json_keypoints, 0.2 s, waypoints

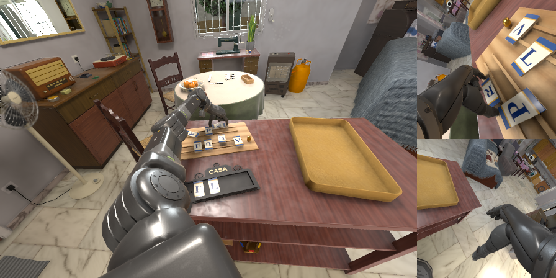R 463 -100 1186, -1 0 -100, 100 0 -1, 96, tips 15 -12 123, 21 106 124, 4 106 125, -13 107 122, -28 104 102. L 449 724 821, 8 17 -98, -91 42 0, 58, tips 15 3 124, 15 -96 126, 6 -43 74, -10 -40 66, -22 -39 60. Base. Head 62 38. Camera 77 79 1340, 32 70 -64, 88 -47 -8
{"right": {"points": [463.4, -99.8, 1306.2, 404.8, -100.2, 1186.5, 520.8, -100.2, 1185.9], "thumb": [14.9, -12.0, 123.1], "index": [21.1, 105.6, 124.2], "middle": [3.9, 106.3, 125.3], "ring": [-12.5, 106.7, 121.6], "little": [-28.1, 104.4, 102.2]}, "left": {"points": [438.8, 704.1, 939.2, 413.3, 740.6, 821.3, 483.8, 708.3, 821.5], "thumb": [14.8, 2.8, 124.5], "index": [15.0, -96.0, 125.7], "middle": [6.3, -43.5, 74.4], "ring": [-9.7, -40.0, 65.7], "little": [-21.7, -38.7, 59.7]}, "base": [0.0, 0.0, 0.000], "head": [1.078, 0.655]}

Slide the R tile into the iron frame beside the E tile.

{"right": {"points": [463.1, -100.3, 1306.2, 404.4, -100.6, 1186.6, 520.4, -100.6, 1185.9]}, "left": {"points": [437.9, 703.5, 936.9, 413.4, 739.8, 819.1, 481.5, 708.5, 819.1], "thumb": [15.1, -0.4, 125.0], "index": [15.4, -93.7, 126.1], "middle": [6.3, -43.5, 73.8], "little": [-21.5, -38.6, 59.7]}, "head": [1.075, 0.655]}
